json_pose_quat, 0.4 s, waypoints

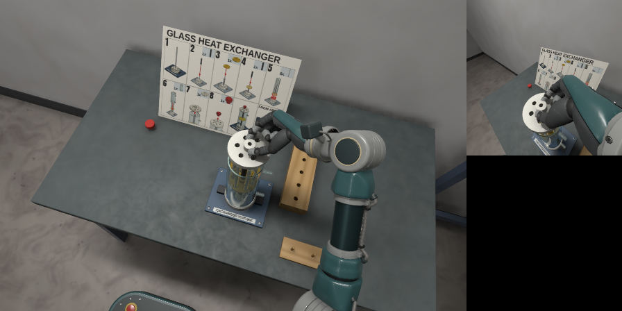R 536 -206 340, -30 64 -71, 91 42 0, 10, tips 16 30 124, 15 65 126, 7 45 63, -10 43 56, -22 42 51. Base. Camera 205 -235 918, 45 9 -89, 28 -96 4
{"arm": {"position": [0.536, -0.206, 0.340], "rotation": [0.323, -0.498, -0.778, -0.204], "gripper": 0.010, "thumb": [0.016, 0.030, 0.124], "index": [0.015, 0.065, 0.126], "middle": [0.007, 0.045, 0.063], "ring": [-0.010, 0.043, 0.056], "little": [-0.022, 0.042, 0.051]}, "base": [0.000, 0.000, 0.000]}

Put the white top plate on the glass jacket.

{"arm": {"position": [0.535, -0.204, 0.333], "rotation": [0.313, -0.510, -0.767, -0.230], "gripper": 0.000, "thumb": [0.017, 0.044, 0.120], "index": [0.017, 0.050, 0.121], "middle": [0.007, 0.044, 0.063], "little": [-0.022, 0.042, 0.050]}}
